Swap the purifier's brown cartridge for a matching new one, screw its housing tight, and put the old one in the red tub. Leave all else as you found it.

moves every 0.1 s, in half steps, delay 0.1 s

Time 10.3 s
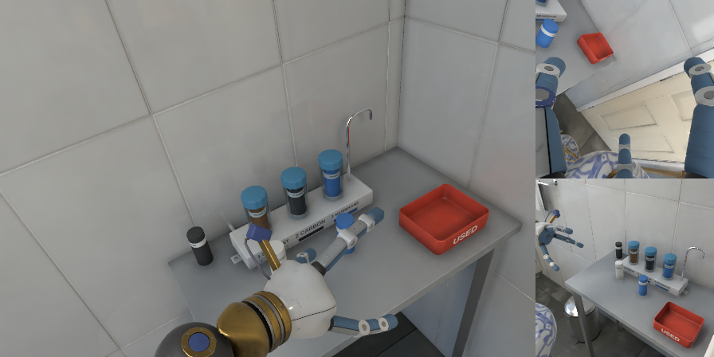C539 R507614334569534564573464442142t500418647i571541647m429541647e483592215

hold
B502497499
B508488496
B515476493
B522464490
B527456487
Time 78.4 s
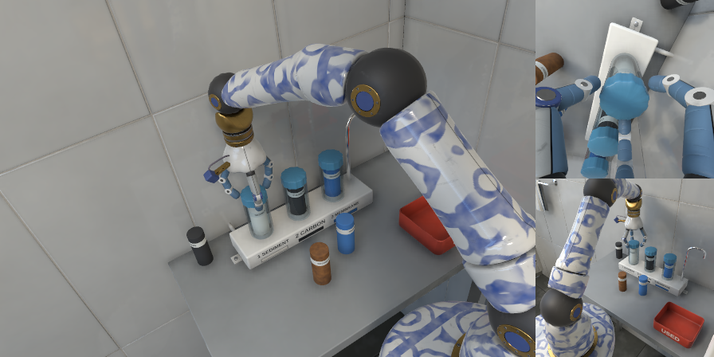C539 R464649415500600500451500587065t500459646i535520646m465521647e524566364

R502500501499390497500e518506522
R500500500498390499500
R500500500498388499500
R500500500500388500500
R500500500500390500500
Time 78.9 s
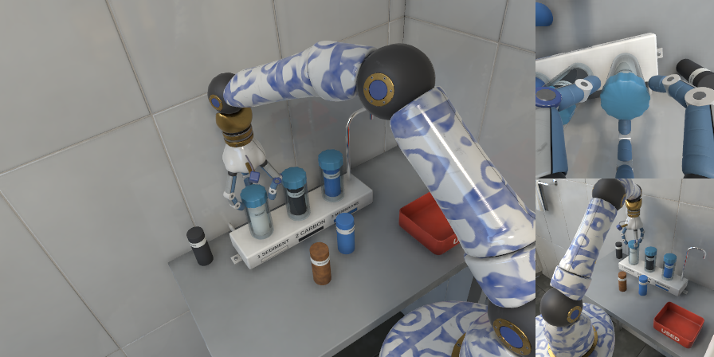C539 R464649416500600500400500502065t500459646i535520646m465521647e528567369

R501500498498390499500
R500500500498390499500
R500500500500388500500
R500500500500388500500
R500500500501390498500
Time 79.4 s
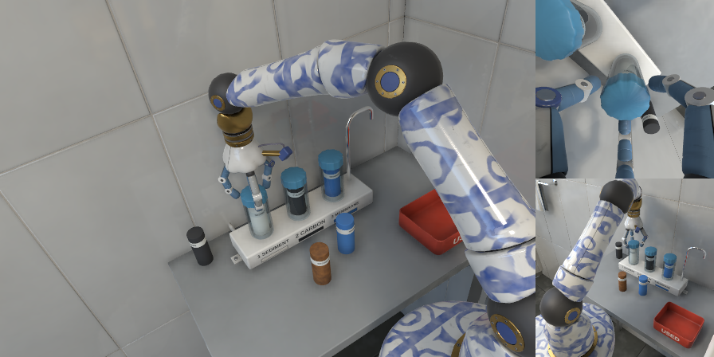C539 R464649415500600500448500415065t500459646i535520646m465521647e532569374

R500500500501390498500
R501500498498388499500
R500502500498390499500t500502500i498499500m502499500
R500500500500390500500t500504500i496498500m504497500e516518523
R500500500500396500500t500504500
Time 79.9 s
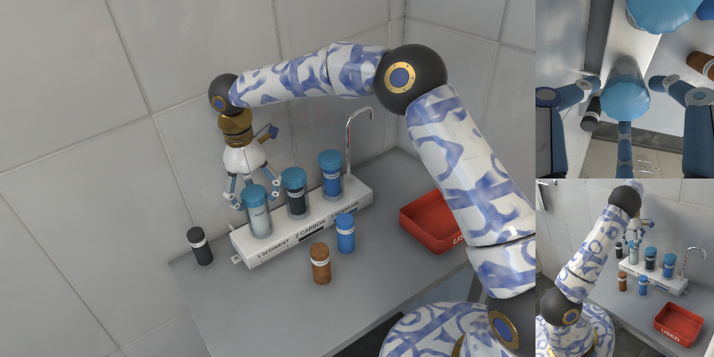C539 R464649415500600500547500412063t500461646i534520646m466520647e536573379

R502500501500436500500t500504500i496498500m504497500
R500500500500476500500t500504500i496498500m505498500
Rt500504500i496498500m505498500
Rt500501500i499499500m502500500
R500500500500508500500t500513496i483490494m518490493
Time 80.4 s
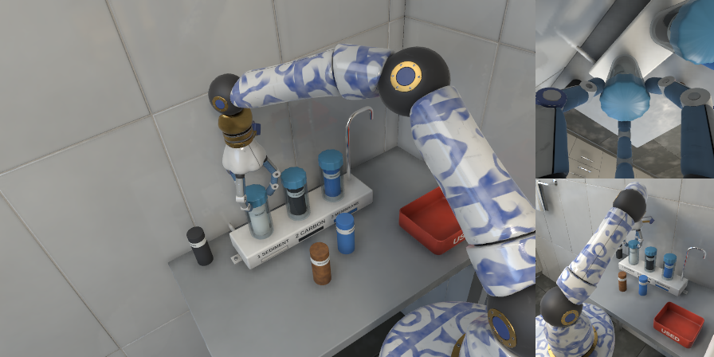C539 R464649416500600500570500429054t500465647i530518647m469517647e537574380

R500500500500546500500t500526489i467481482m533481482
R500500500500588500500t500535483i458476472m542476471
R500498500500608500500t500533484i459477473m540477473
R500498500502612501500t500531485i460478475m538478475
R502498501502612501500i461479476m537478476
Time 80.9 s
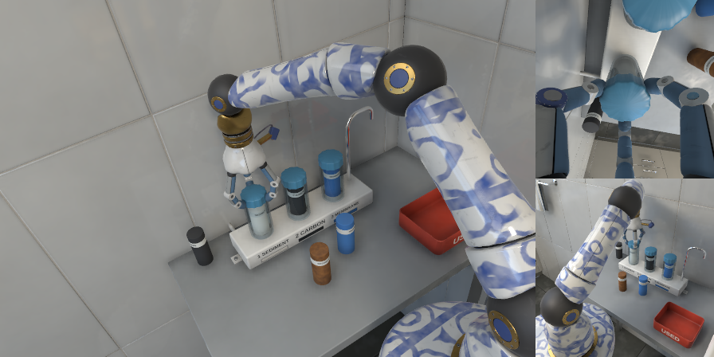C539 R464650416500600500503500400050t500468645i529516646m472516646e534571376

R503498499502612501500t500530486m537478477
R500498500502612501500
R500496500502610501500
R500496500502610501500
R500496500502610501500i462479477m537479477
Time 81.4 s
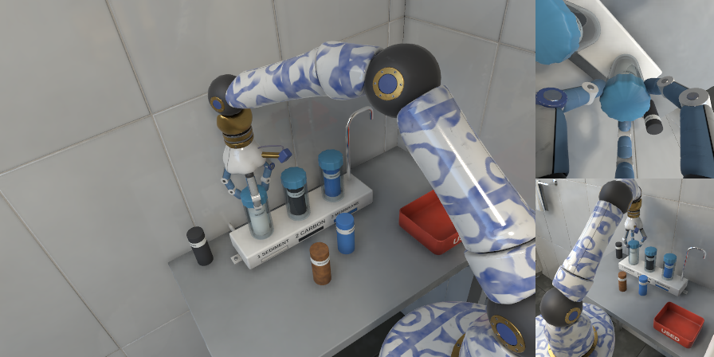C539 R464650416500600500415500447050t500468645i529517646m472516646e530569371

R500496500502610501500t500529487
R500496500502610501500
R500496500502612501500i462480477m536479477
R500496500502612501500e491494487
R500496500502612501500
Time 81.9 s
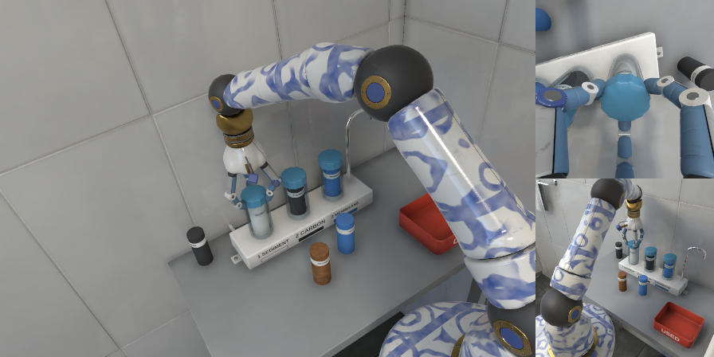C539 R464650415500600499411500545050t500467645i529516646m471516646e526567367

R500496500502612501500
R500496500502612501500
R500496500502610501500
R500496500502610501500
R500496500500612500500
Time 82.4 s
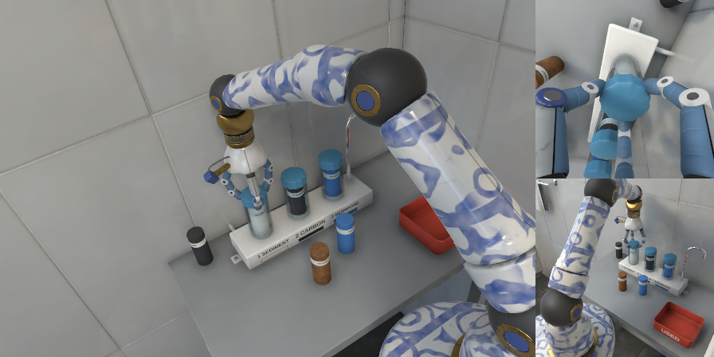C539 R464650415499600499494500600050t500467645i529517646m471516646e523566363

R499494502500612500500
R499494502503610499500t500523491i470484485m530483485
R500494500503610499500t500508498i489494497m511494497
R500494500502604501500t500499500i501500500m500501500
R502496501500564500500t500499500i501500500m500501500
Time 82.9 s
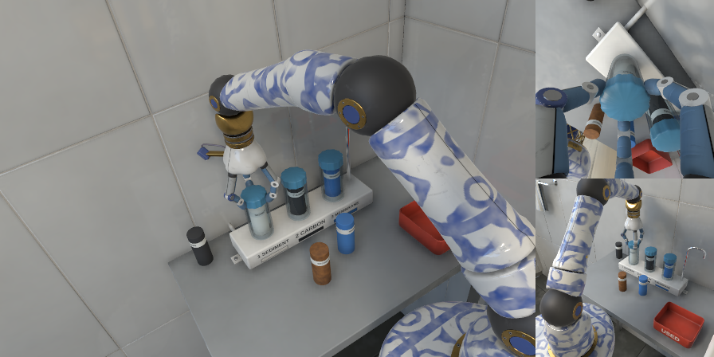C539 R464650415500600500581500558052t500466646i529517646m470516647e518566358

R502496501500524500500t500498499i502501499m499501499
Ri502501499m499500499
Rt500496500i504503500m496502499
Rt500494501m496503500
R500500500500492500500i503502501
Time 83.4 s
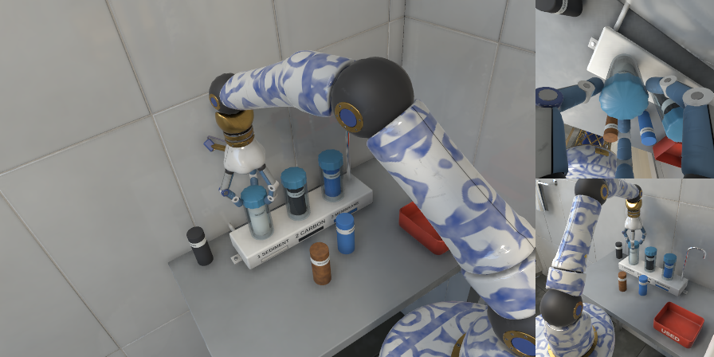C539 R464650416500600500587500549061t500461646i533519646m466519646e518566358

R500500500500454500500t500498501
R500500500500414500500
R500500500499394497500i501500500
R501500498499390497500
R500500500498388499500
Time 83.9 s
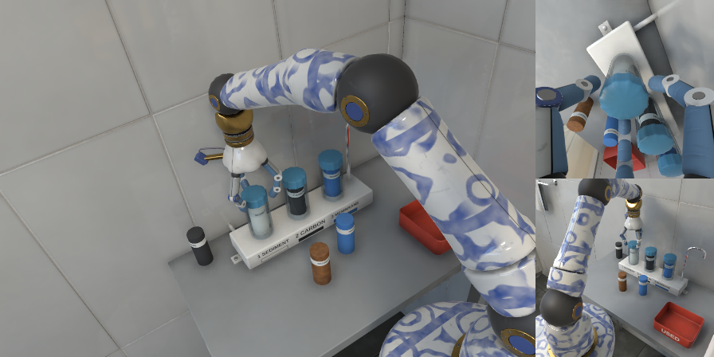C539 R464650416500600500531500595065t500459647i535520647m465520646e521566361

R500500500500388500500
R500500500500388500500
R500500500498388499500
R502500501498390499500e518506522
R500500500500390500500
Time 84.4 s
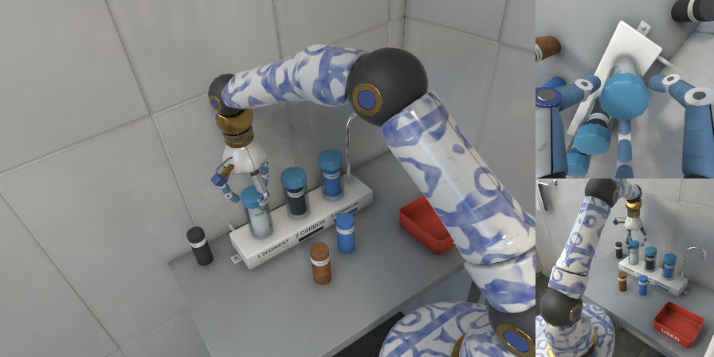C539 R464650416500600500434500575066t500459647i535520647m465520646e525566365

R500500500500390500500
R500500500499390497500
R500500500499390497500
R500500500500388500500
R500500500500388500500
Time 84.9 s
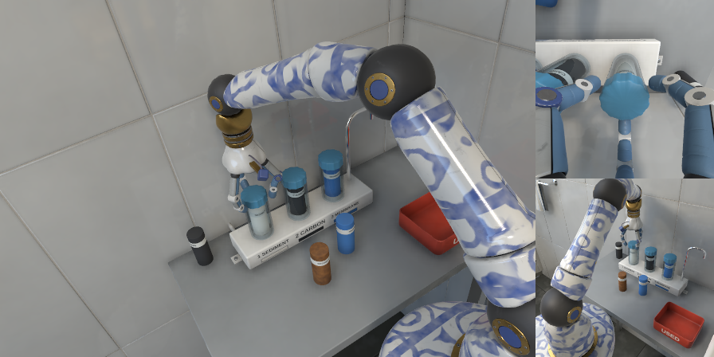C539 R464650416500600500402500481066t500459647i535520647m465520646e529568370

R500500500498390499500
R500500500499390497500
R500500500500388500500
R501500498500388500500e520510523
R501500498500390500500
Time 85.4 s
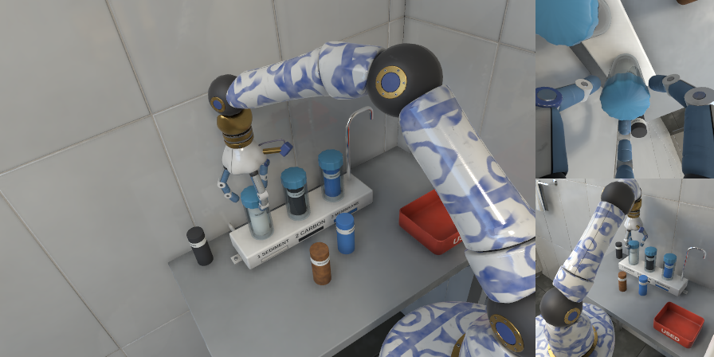C539 R464650415500600500467500406066t500459647i535520647m465520646e533570375

R500500500498390499500
R500502500499388497500t500503500i498499500m502499500
R500500500500390500500t500509500i493496500m507496500
R500500500500396500500t500511500i490494500m510494500
R500500500500436500500t500509498i488493497m511493497
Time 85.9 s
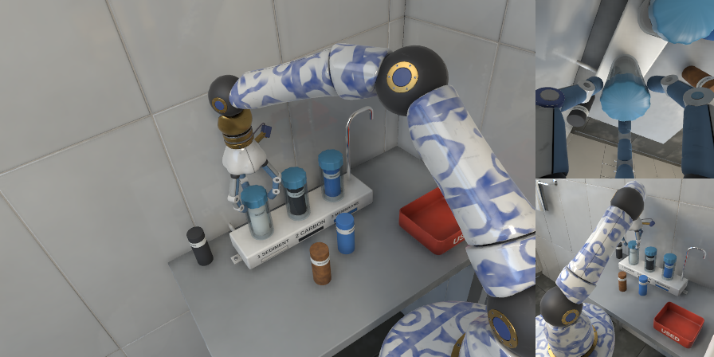C539 R464650416500600500562500422054t500466647i531518647m469518646e536574380

R500500500500476500500t500520492i474485488m526485489
Rt500532484i461477475m539478476
Rt500535482i459475472m541477472
R501500498500508500500
R501498498500544500500t500533483
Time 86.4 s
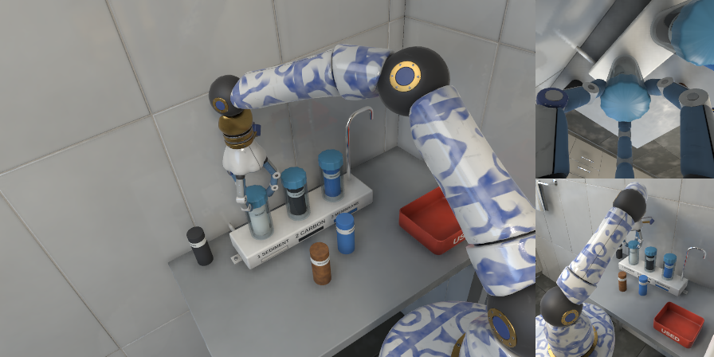C539 R464650416500600500569501427050t500468646i529517646m472517646e537574380

R500498500500582500500m540477473
R500498500500600500500
R501498498502604501500
R501498498502604501500
R500498500500604500500
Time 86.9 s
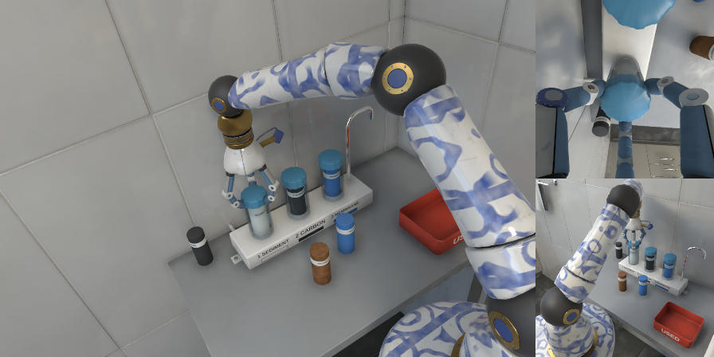C539 R464650416500600500489500401050t500468646i529517646m472517646e533571376

R500498500501604503500
R501498498502602501500
R501498498502602501500e491492487
R500498500502604501500
R500498500502604501500
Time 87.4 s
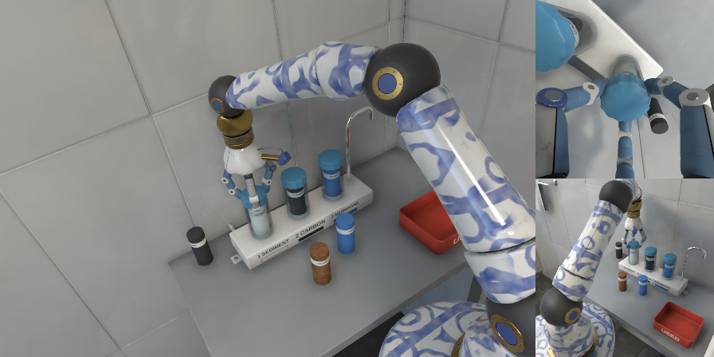C539 R464650416500600500412500453050t500468646i529517646m472517646e530569372

R500498500502602501500
R500496500502604501500m539476473
R500496500502602501500
R500496500502602501500
R500496500502604501500
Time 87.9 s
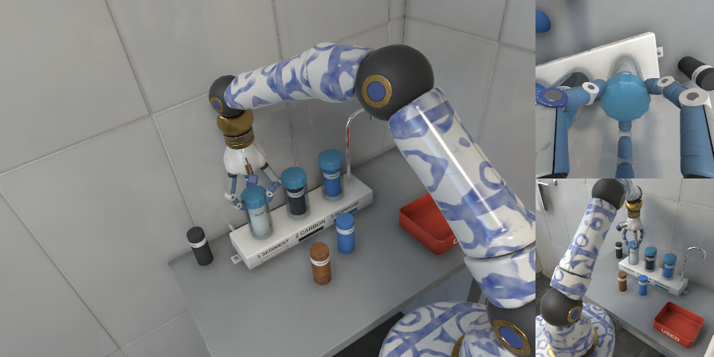C539 R464650415500600499411500545050t500468646i529517646m472517646e526567367

R500496500502604501500
R500496500502604501500
R499496502503604499500
R499496502503598499500
R500496500502574501500
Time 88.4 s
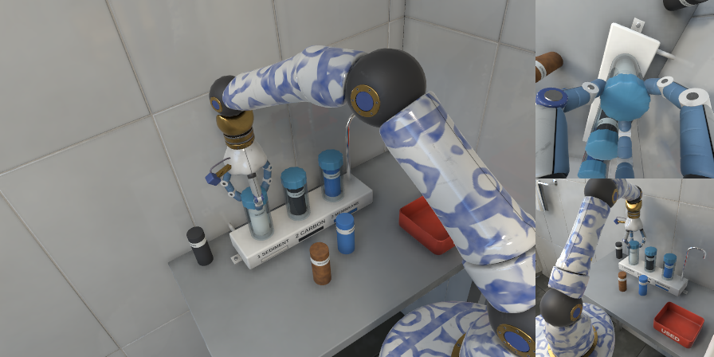C539 R464651415500600500486500599050t500468646i529517646m471516646e522566363

R500496500500548500500
R499496502501536498500
R499496502501532498500
R500496500502532501500
R499496502502534501500
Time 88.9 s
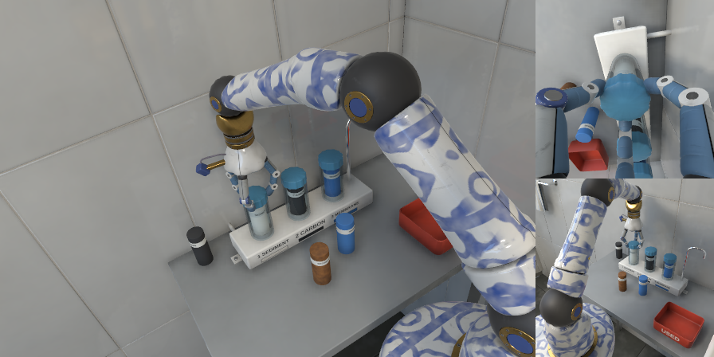C539 R464651415500600499522501598050t500468646i529516646m472517646e521566361

R499496502501534498500m538474473
R499496502501534498500
R499496502500534500500
R497496501502534501500i457480472m535473474
R496496503502528501500
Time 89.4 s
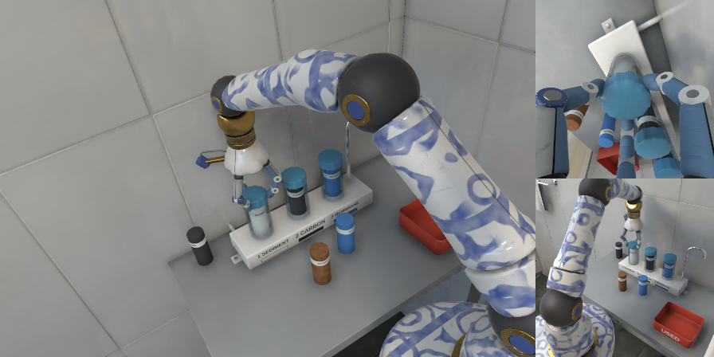C539 R465651415500600499549501587050t500467646i534511646m477520645e520565360

R497500501500496500500i452485472m530469475
Ri450487472m527468476
hold
Ri451485471m529468475
hold
R500500500500500500500
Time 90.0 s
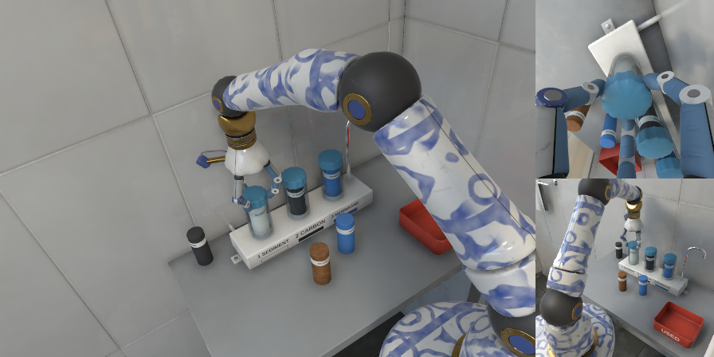C539 R465651415499600499546501589050t500468646i534512646m477519645e520565360

Ri451486471m529467475
hold
hold
R500500500500500500500t501533484i450486470m529466474
hold
